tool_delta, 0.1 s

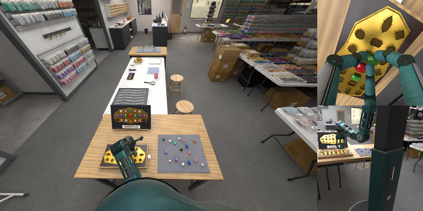R -191 758 295, 1 100 0, -6 0 -100, 16, tips 0 -15 151, 15 9 151, -15 9 152. Base. Head -19 45. Camera 833, 0 71 71, 100 0 0

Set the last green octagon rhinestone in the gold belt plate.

R487502508499499498485t500508496i489494494m512493494 B500500500
